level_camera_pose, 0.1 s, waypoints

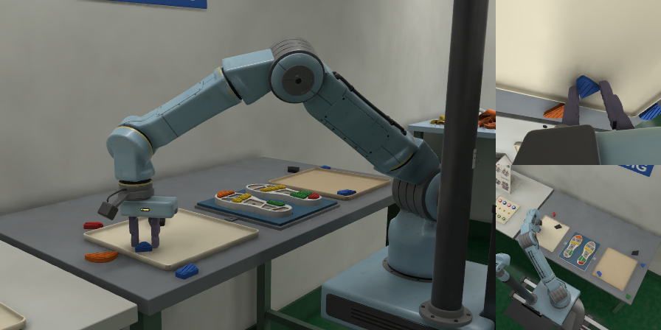R -214 358 1004, 0 100 0, 99 0 -15, 29. Base. Camera 382, 0 20 98, 100 0 0
R447590501500600500599500485029 B500500500

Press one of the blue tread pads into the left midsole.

R447590501500600500599500484021 B500501500
